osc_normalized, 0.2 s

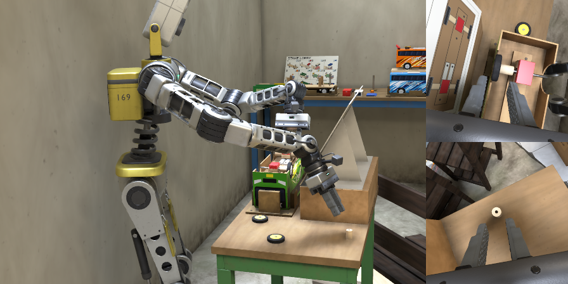R 575 -424 82, 41 -28 -87, -56 -83 0, 27. L 484 -119 194, -14 -39 -91, -94 34 0, 31. Base. Camera 201 -2053 665, 1 98 -22, 100 -2 -4

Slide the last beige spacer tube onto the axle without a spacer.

[0.000, 0.000, 0.000, 0.000, 0.000, 0.000, 0.52, -0.007, -0.015, -0.010, 0.021, 0.009, -0.005, 0.44, 0.000, 0.000, 0.000]
